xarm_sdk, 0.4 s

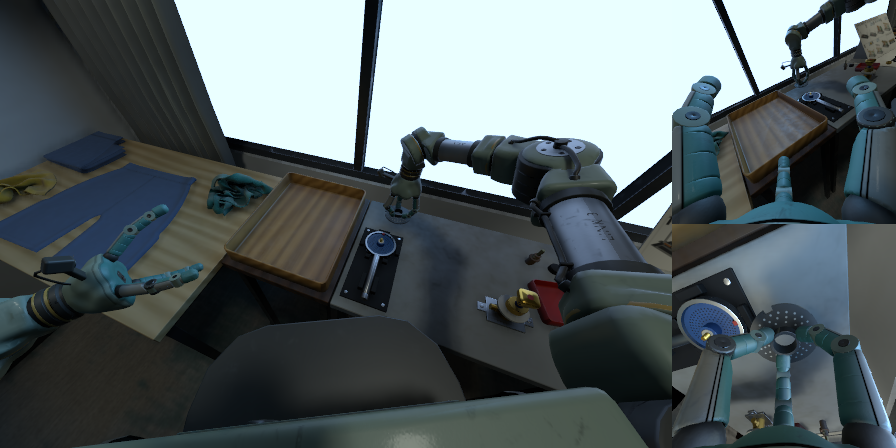R 611 -264 79, 0 0 -100, 26 -97 0, 29, tips 0 -21 146, 20 12 146, -20 10 146. L 360 253 273, 54 -84 -7, -80 -54 28, 142, tips 0 82 147, 71 -41 147, -71 -41 147. Base. Camera 103 -6 616, 66 -6 -75, -9 -100 0
right.set_servo_cartesian([610.8, -263.7, 78.9, 179.9, 0.0, 15.2])
right.set_gripper_position(171)
right.move_thumb(0.0, -21.3, 146.0)
right.move_index(20.4, 11.7, 146.5)
right.move_middle(-19.5, 10.0, 146.1)
left.set_servo_cartesian([359.7, 253.1, 273.4, 104.2, -73.4, 19.3])
left.set_gripper_position(850)
left.move_thumb(0.0, 82.0, 146.6)
left.move_index(71.1, -41.0, 146.5)
left.move_middle(-71.1, -41.0, 146.5)
base.move(0.0, 0.0, 0.0)

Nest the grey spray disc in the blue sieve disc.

right.set_servo_cartesian([565.6, -226.0, 83.3, 179.9, 0.0, -34.2])
right.set_gripper_position(84)
right.move_thumb(0.0, -2.1, 136.6)
right.move_index(-4.2, -2.1, 132.0)
right.move_middle(4.2, -2.3, 132.1)
left.set_servo_cartesian([360.2, 253.2, 273.3, 104.3, -73.5, 19.3])
